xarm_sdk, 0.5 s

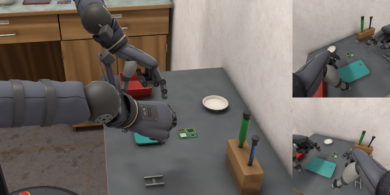R 469 -202 967, -11 53 -84, 98 20 0, 63, tips 15 -8 124, 15 98 125, 6 43 74, -10 40 66, -21 39 60. L 446 -69 958, 7 -33 -94, -98 -20 0, 63, tips 15 8 124, 15 -98 125, 6 -44 74, -10 -40 66, -21 -39 60. Base. Camera 509 -868 1489, -6 83 -56, 100 7 -1
right.set_servo_cartesian([469.2, -201.6, 967.0, 179.9, -33.0, 101.8])
right.set_gripper_position(562)
right.move_thumb(15.3, -7.8, 124.0)
right.move_index(15.5, 97.8, 124.9)
right.move_middle(5.9, 43.4, 74.2)
right.move_ring(-10.2, 40.1, 65.8)
right.move_little(-21.2, 39.4, 59.7)
left.set_servo_cartesian([445.9, -68.8, 958.0, 179.8, -19.8, -78.3])
left.set_gripper_position(562)
left.move_thumb(15.3, 7.8, 124.0)
left.move_index(15.5, -97.8, 124.9)
left.move_middle(5.9, -43.6, 74.1)
left.move_ring(-10.1, -40.2, 65.8)
left.move_little(-21.2, -39.4, 59.5)
base.move(0.0, 0.0, 0.0)

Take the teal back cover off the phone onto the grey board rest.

right.set_servo_cartesian([469.2, -202.0, 966.9, 179.9, -33.1, 101.8])
right.set_gripper_position(522)
right.move_thumb(15.3, -3.5, 124.5)
right.move_index(15.5, 97.6, 125.9)
right.move_middle(5.9, 43.3, 74.2)
right.move_little(-20.9, 39.5, 59.6)
left.set_servo_cartesian([448.1, -82.9, 936.9, 179.9, -19.8, -78.4])
left.set_gripper_position(523)
left.move_thumb(15.2, 3.4, 124.5)
left.move_index(15.5, -97.7, 125.9)
left.move_middle(5.9, -43.5, 74.6)
left.move_ring(-10.2, -40.2, 65.8)
left.move_little(-20.9, -39.5, 59.5)
base.move(0.2, 0.0, 0.0)
